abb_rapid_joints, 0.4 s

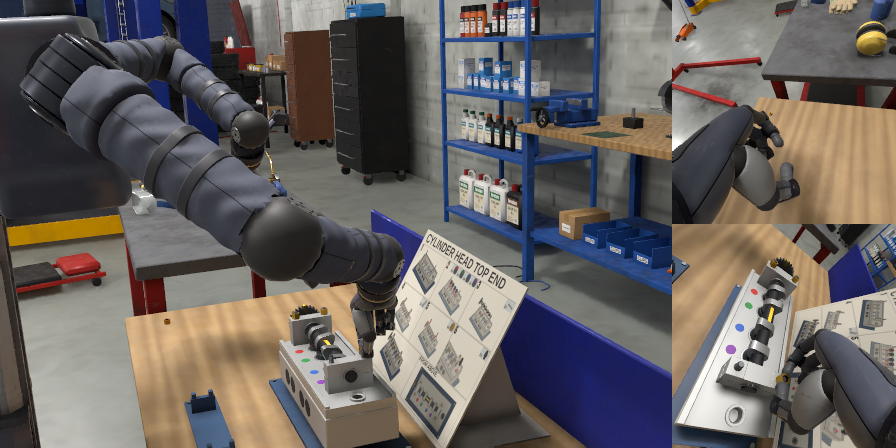R joints 47 42 -79 90 82 -41 -40, 472 -113 928, 0 -1 -100, 23 97 -1, 2, tips 19 34 106, 18 57 108, 6 45 63, -10 43 56, -22 42 51. L joints 97 57 -124 123 66 -101 -159, 411 364 1094, 36 14 -92, 54 -84 9, 12, tips 17 -28 106, 17 -66 108, 6 -44 74, -10 -40 66, -21 -39 59. Torso joints 901. Base. Camera 53 -1274 1452, 30 92 -23, 95 -32 -5
T_ROB_R: MoveAbsJ [47.4,41.6,-79.3,89.8,81.8,-41.2,-40.1], vmax, fine, tool0;
T_ROB_R: g_MoveTo 2.3;
T_ROB_R: Set_thumb [18.7,33.7,106.1];
T_ROB_R: Set_index [18.4,57.4,107.5];
T_ROB_R: Set_middle [6.1,44.5,62.8];
T_ROB_R: Set_ring [-10.0,43.0,56.0];
T_ROB_R: Set_little [-22.0,42.0,50.9];
T_ROB_L: MoveAbsJ [97.1,56.6,-124.3,123.1,65.6,-100.8,-158.7], vmax, fine, tool0;
T_ROB_L: g_MoveTo 11.6;
T_ROB_L: Set_thumb [17.5,-28.2,106.3];
T_ROB_L: Set_index [17.4,-66.1,107.6];
T_ROB_L: Set_middle [6.1,-43.6,73.7];
T_ROB_L: Set_ring [-9.7,-40.1,66.1];
T_ROB_L: Set_little [-21.2,-38.6,59.5];
Set_torso [901.5];
Set_base [0.0,0.0,0.0];

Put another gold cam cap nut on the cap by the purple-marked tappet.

T_ROB_R: MoveAbsJ [35.2,42.7,-69.7,101.4,36.8,-43.9,19.7], vmax, fine, tool0;
T_ROB_R: g_MoveTo 0.0;
T_ROB_R: Set_thumb [18.8,41.2,102.7];
T_ROB_R: Set_index [20.2,48.2,102.9];
T_ROB_R: Set_middle [6.1,44.6,62.7];
T_ROB_R: Set_ring [-10.1,42.9,55.9];
T_ROB_R: Set_little [-21.3,41.2,51.6];
T_ROB_L: MoveAbsJ [97.3,56.7,-124.3,123.2,65.7,-100.9,-158.7], vmax, fine, tool0;
T_ROB_L: g_MoveTo 11.7;
T_ROB_L: Set_thumb [17.5,-27.4,106.2];
T_ROB_L: Set_index [17.1,-66.7,107.5];
T_ROB_L: Set_middle [6.0,-43.7,74.0];
T_ROB_L: Set_ring [-9.7,-40.1,65.9];
T_ROB_L: Set_little [-20.9,-38.7,58.9];
Set_torso [900.4];
Set_base [0.0,0.1,0.0];
